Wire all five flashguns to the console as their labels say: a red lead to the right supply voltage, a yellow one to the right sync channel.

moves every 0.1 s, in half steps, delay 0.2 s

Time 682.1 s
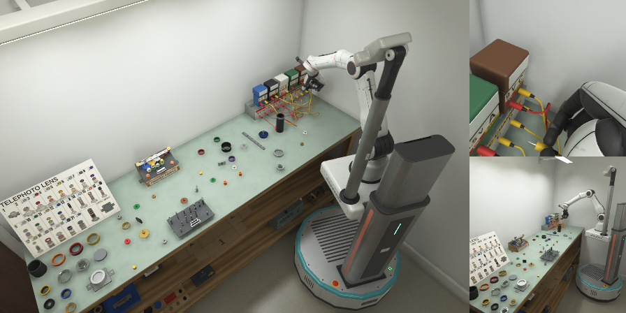C545 R598795680468594516580518557000t523553654i527578657m509564589r485561579l469559572e626684560

Rt502509496i501491495
R502498499t502506497i500494497
Rt502504498i500496498
hold
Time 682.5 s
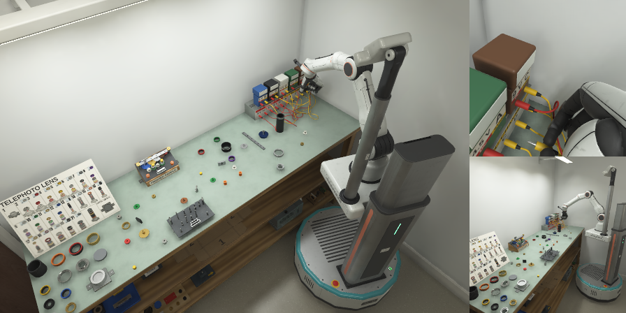C545 R598797681468594516580517557000t523553654i526578657m509564589r485561579l469559572e626685561

hold
R485492517497506499500t501505498
R470488534493512497500
R469494537t501506497i501494497
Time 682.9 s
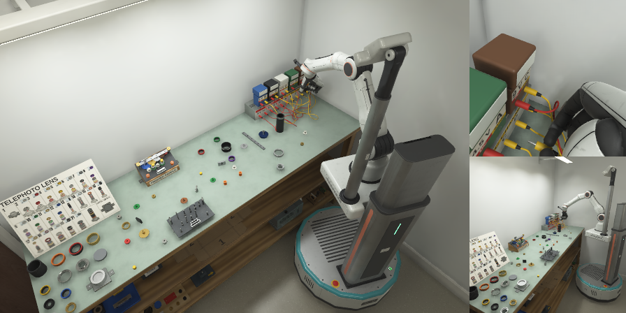C545 R597796682469594516581518556000t524553654i526578657m509564589r485561579l469559572e625686563

R478498529499502498500t501504498i501496498m500499501r500500501l501500501
R486496519m500499504r500499503l501499503
R489496512m500499506r500498505l501498504
R496498508m500499506r500498505l501498504
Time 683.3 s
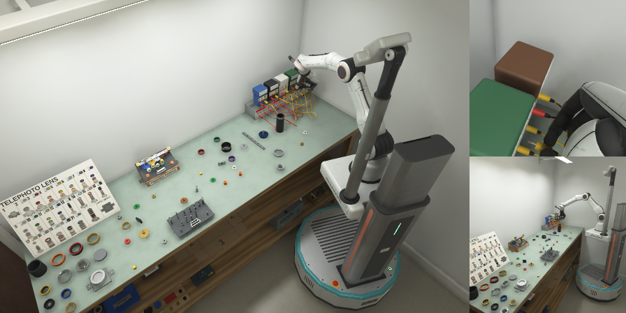C545 R592796689471595515583518552000t524552654i526578657m509564590r485561580l469559573e621693569

R497498507l501499503
R497500507m500500501r500500501l501500501
R496498505m500500499r500501499
R498496504t501504499l501501499
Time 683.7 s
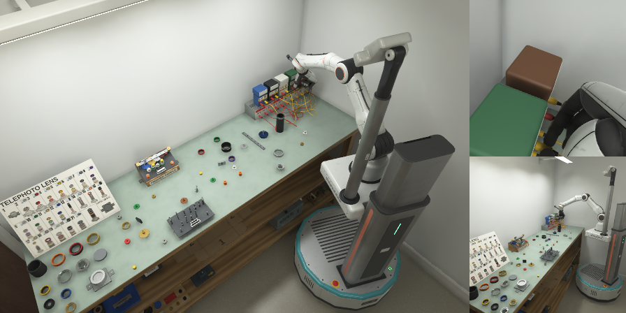C545 R590796691471595515583518552000t524552654i526578657m509562596r486558585l469557577e620695570

R499496503
R498498501
Rm500500501r500499501l500499501
hold
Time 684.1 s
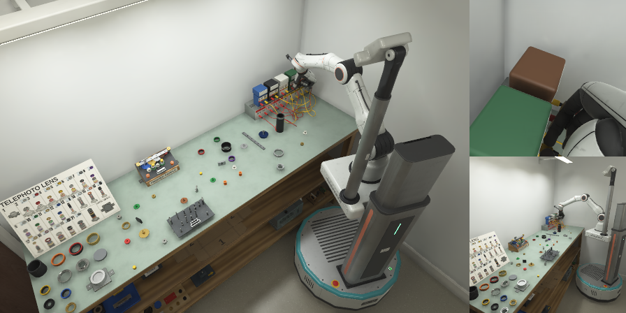C545 R589796692471594515583518552000t524553655i526578657m509562595r486559585l470558577e620695570

Rm500500502r500499502l501499502
Rm500500502
R500498500m499500503r500500502l501500502
R498498501r500500502
Rm500500502
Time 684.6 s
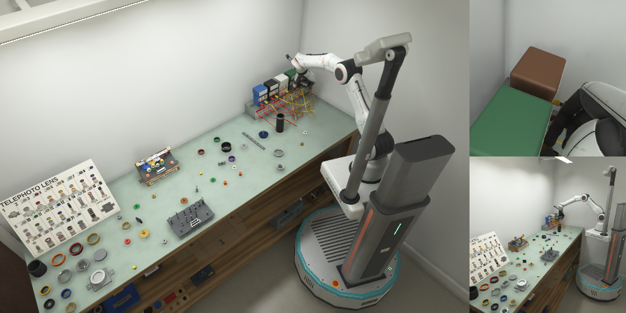C545 R589796692471594515583518552000t524553655i526578657m509562597r486558587l470556579e620695570

R498496504l500500501
Rt502505498i501495498
R498498504
R497498502t502506497i501494497l501500499
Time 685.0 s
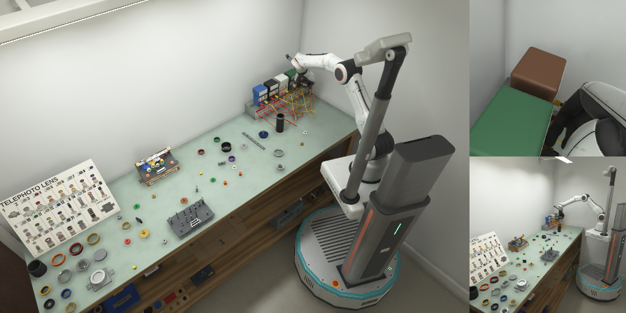C545 R589796692471594515583517552000t524553655i526578657m509562600r486558589l469556580e619696571

R495498503
R495498503t502507497i501493496m500500499r500500499
R494498506
R493498507t502508496i502491495m500500498r500500499l500500499
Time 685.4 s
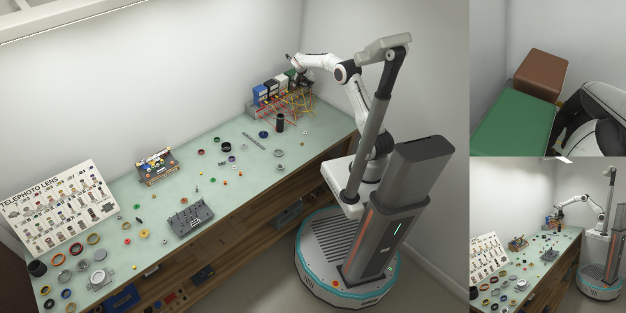C545 R589796693471594515584517552000t524553654i526579657m509562600r486558588l470556580e619697571

R493496507
R493496504t502509496r500500498
R493496504t502510496i501490495m500500499l501501499
hold
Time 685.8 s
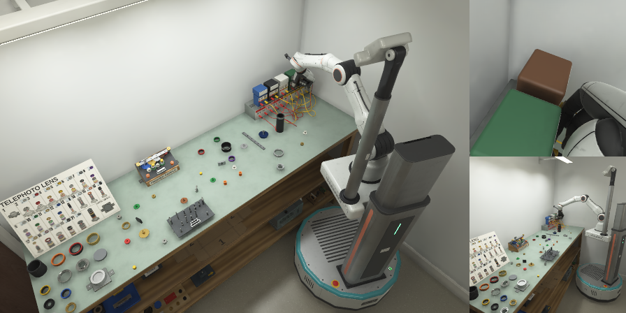C545 R588796694471595515584517552000t523553654i527579657m509562598r486558587l469556579e619698572

Rt503511495i502488494m500500499
hold
Rt503512494i502487492m500500499r499501499l500500499
hold
hold
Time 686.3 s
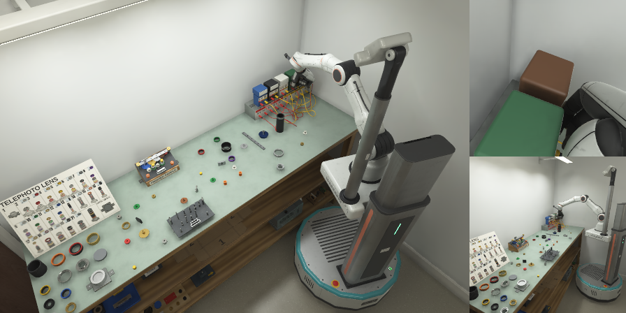C545 R587796695471594515583518552000t523554655i526579657m509562596r485559585l469557577e618698573

R500498500t503513493i503485491m500501498r500500498l501500499
Rt503510495i503489494r500500499
R500498500t501504498i501496498m500499500l500501500
Rt500499500i500501500m500499502r500500501l500500501
Ri499502500
Rt500498500i499502500
Rt500497500i499503500
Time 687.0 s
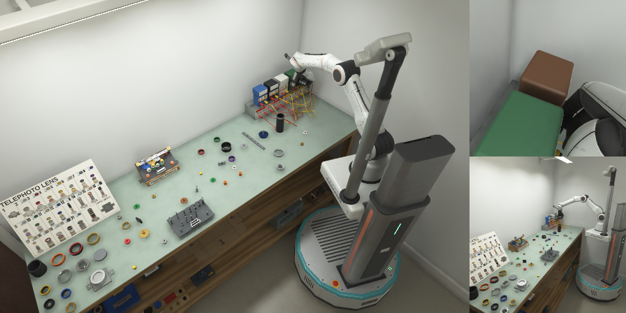C545 R587795695471594515583517552000t523553655i526579657m509562596r486559585l469558577e618698573

Rt500496500i499503500
Ri499503500
R505500497t500498500i499503500
R515500486i499504501
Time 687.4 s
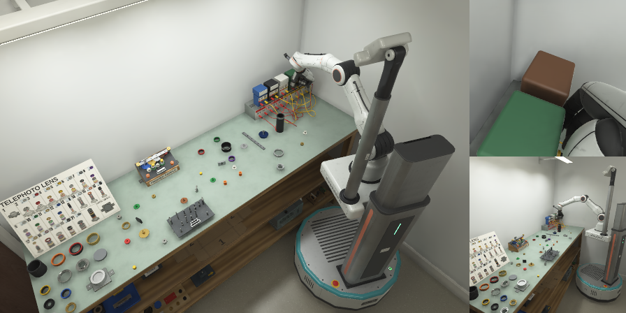C545 R587795695471595515583517553001t523550654i526581657m509562596r486559585l469557577e618698573

R525502472
R529502464t500501500
R527502468
R516500480t501502500m500500503r500500503l500500502
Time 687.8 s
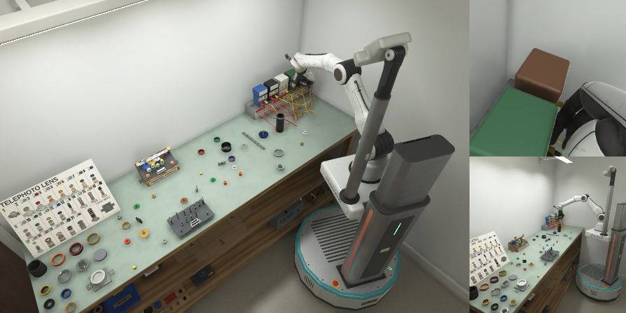C545 R590796691471595515583517552003t523548654i525584657m509562596r486559585l469557577e620694569

Rt501501500i500500499r500498504l501498504
R502500496m499501505r500498505l501498504
Rt501502500i501496499m499500507r500499506l501499505
Rt501504500i501495500
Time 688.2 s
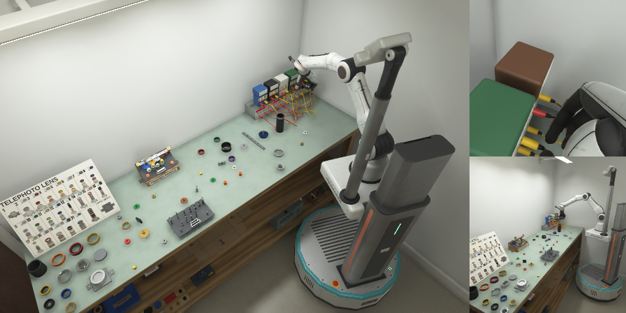C545 R593796688471594515583517552002t524550654i525585657m509562600r486557590l469555581e621692568

hold
Rt500503500i500495500
Rt500503500i500495500
Rt500503500i500495500
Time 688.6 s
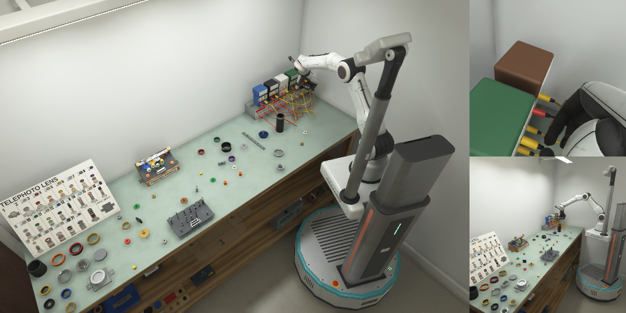C545 R593796688471594515583517552000t524554654i526579657m509562605r486557594l470555584e621692567

Rt500504500i501495499
Rt500504500i501495499
Rt500504500i500499500
Rt500500499i500499499
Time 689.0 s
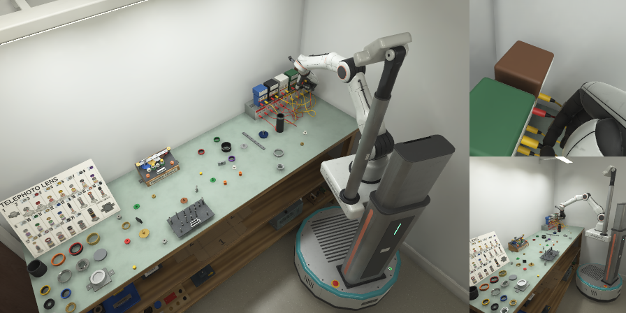C545 R593796688471594515583518552000t524557655i527576658m509562605r486557594l470555585e621692567

Rt501505497i501494497m500500499r500500499l501500499
Rm500500497r500501497l501500498
R500496500m500500497l500501497
R499494503m500500497r500500497
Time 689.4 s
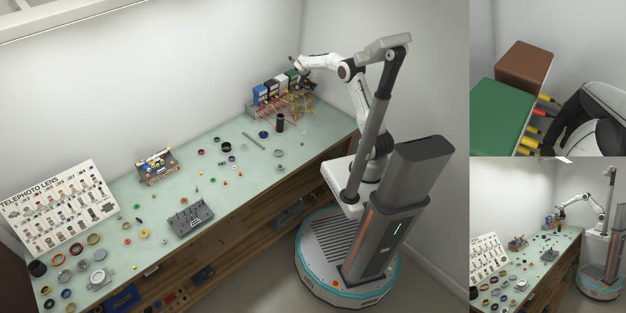C545 R593796688471594515583518552000t524557655i527575658m509562603r486557592l470556583e621692568

R497496507
R492498510i501494497r500500499
R490496514t501506497m500500499r500501499l501500499
R488494515i501493497m500500498
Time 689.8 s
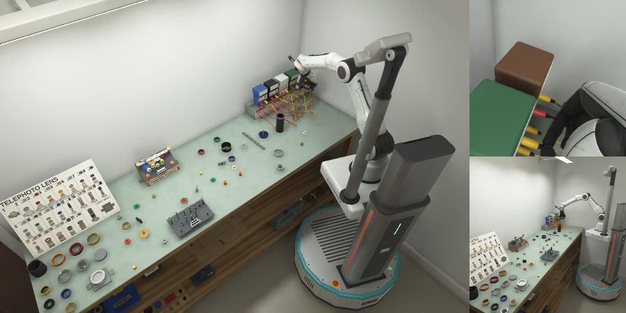C545 R592796688471595515584518552000t523557655i527575658m509562601r486557590l469556581e621693568

R490496511t502507496i501493496r500500498l501500499
Rt504507497l500500499
hold
Rt505509496i501492496m500500499l500500499
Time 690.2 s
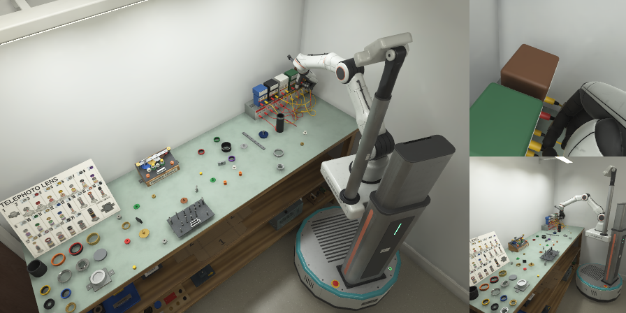C545 R591796690471594515584518552000t520556655i526575657m509562599r486557588l469556579e621694569

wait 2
Rt506510495i502491495m500500499r499501499
R493498504
R492498505t506512495i502490495m500500498r500501498l501501499
Rt506512494i502489494
R490498507
Rt506513493i502488493l500500499
hold
R491498508t507514493i503487493m500501499r500501499l500500499
hold
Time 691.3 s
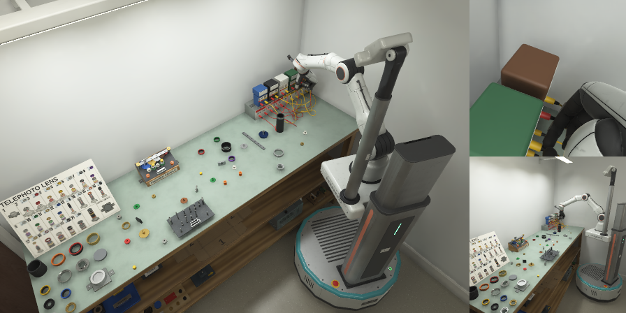C545 R591796690471594515584518552000t520557655i526575657m509562596r486559586l469557577e620694569

Rt506515492i502486491m500500498r499501498l501500499
hold
R484494513t504517491i498485490
hold
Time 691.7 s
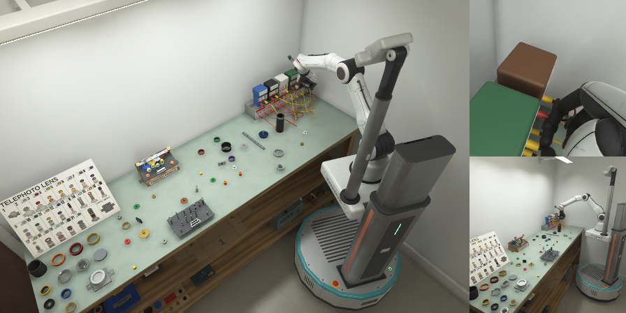C545 R592797689471595515584518551000t523556655i533574657m509562594r486559584l470558576e621694569

Rt506517491i499484490m500501499r500500499l500501499
hold
hold
R496496501t509518491i504483490m500500499r500501499l501500499
R503496491
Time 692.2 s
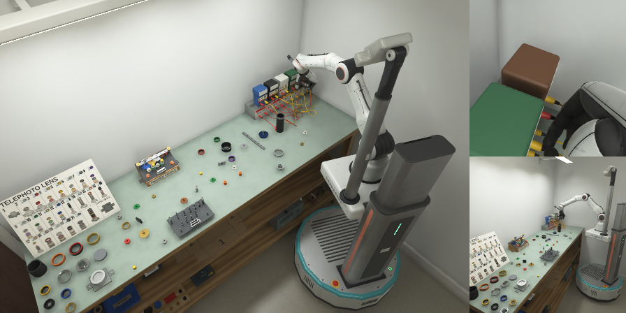C545 R591796690471594515584518552000t518557654i526575657m509563593r486559583l469558575e620694570

R506498487t509519490i504482489m500500499r500501499
R505498489m500500499r500500499
Rt506517490i503485490m500500501r500499500
R501496494t505507495i501494495m500498505r500497504l501499502
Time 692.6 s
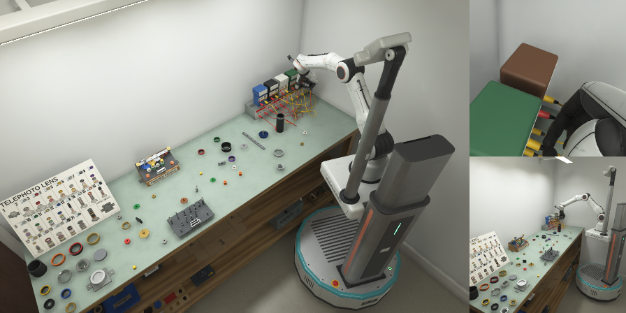C545 R591796689471594515583518552000t520558655i526574657m509563592r486560582l469558575e621692568

Rt504496499i499505499m500499505r500499505l501498508
Rt503493500i498508500m499499511r500499505l500498505
R509486492t502493500i499508501m499500508l500499503
R517470486t500496501i499504501m500500506r500500503l500500503
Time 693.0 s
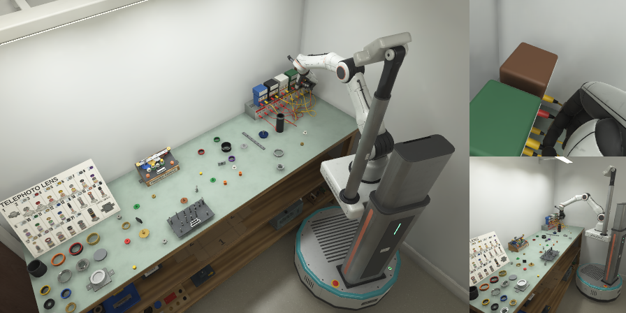C545 R591796689471595515583518552000t524556654i526577656m509562597r486558587l470556580e621692568

R525452472500500507500t500499500r500500503
R530442454498498518500r500500503
R525438433498496533500t500495500i500505500r500500503l501499502
R517442417499494542500t500489500i499510499
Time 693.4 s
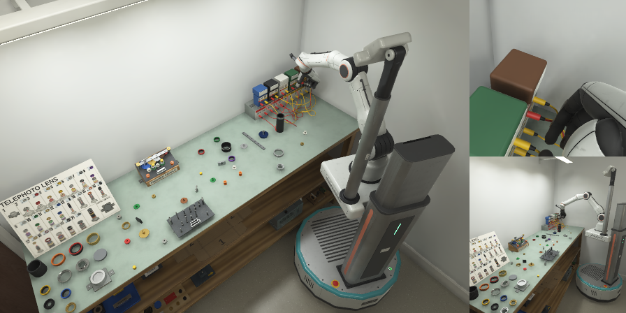C545 R596787682465592515582523553001t525550655i525583657m509561605r486558591l469556583e626684560

R509446408501494545500t499485500i498515499r500499502
R502452408504498543500t498484506i497516506
R499456407509500539500t495488510i497513511
R497458404513502534500i498507508
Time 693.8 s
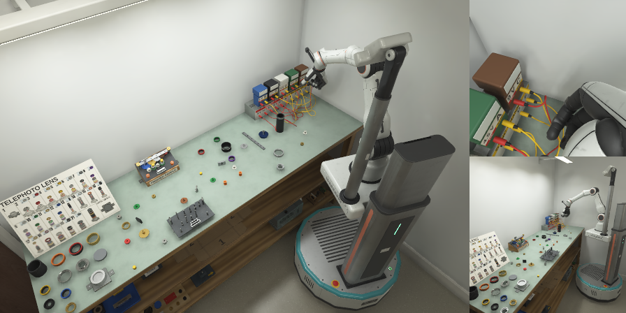C545 R596775664437576516569545556025t524534656i523600658m509561605r486557594l470555585e638670540

R497458404515502531500t499496504
R496460410516502525500t501499501i500500501
R495462420514502517500
R493470435508502509500t500499501
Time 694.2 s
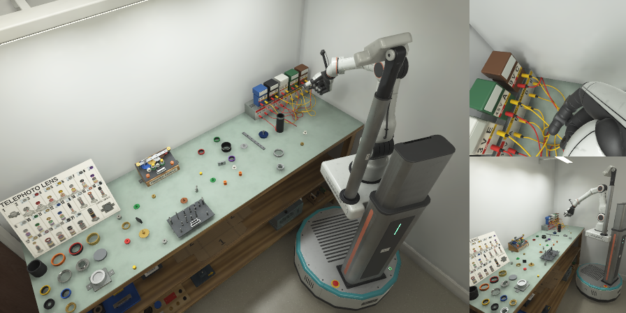C545 R594766646424560525560553560036t521527665i521607666m509561605r486557594l470555585e644664515

R494476451502500503500t500499501
R497486473
R497494492
R497500499
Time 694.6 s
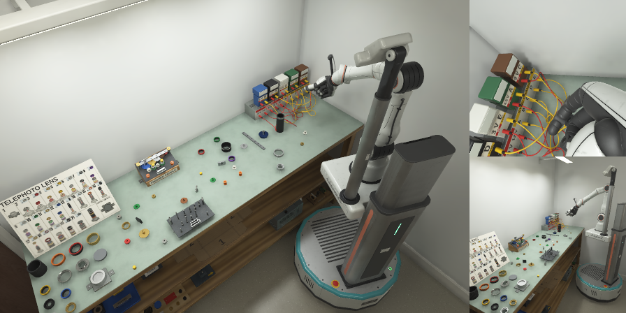C545 R593760634421553530559552562037t521526666i521607667m509561605r486557594l470555585e647664501

hold
hold
hold
hold
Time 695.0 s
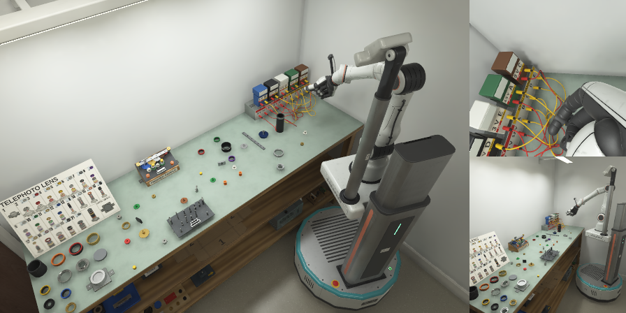C545 R592760633421554529558553562037t521526666i521607667m509561605r486557594l470555585e647664502

hold
hold
hold
hold
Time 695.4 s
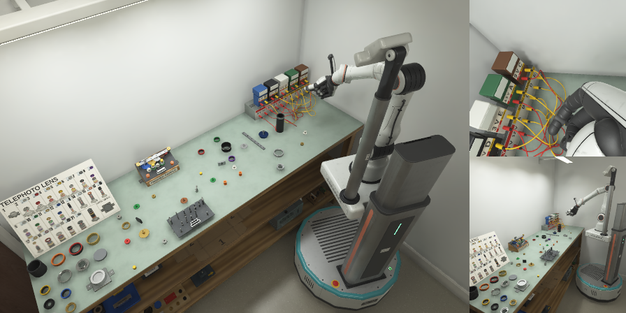C545 R592760633421554529558553562037t521526666i521607667m509561605r486557594l470555585e647664502

hold
hold
hold
hold
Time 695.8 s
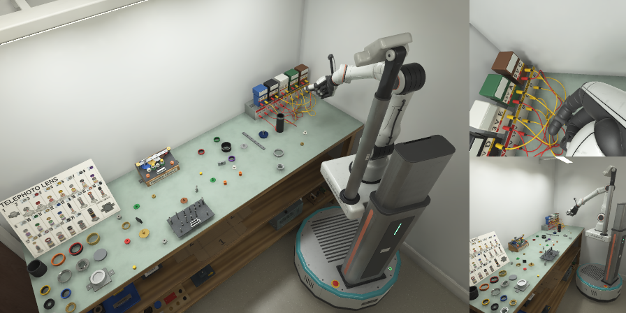C545 R592760633421554529558553562037t521526666i521607667m509561605r486557594l470555585e647664502

done
